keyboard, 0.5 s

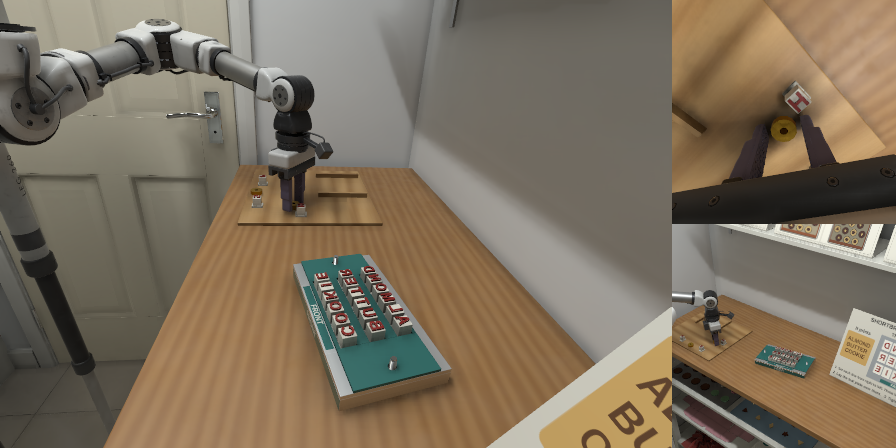R -78 305 694, 0 100 1, -43 1 -90, 38. Base. Camera 329, 2 45 89, 100 -5 0

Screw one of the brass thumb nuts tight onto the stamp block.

> f1 x19
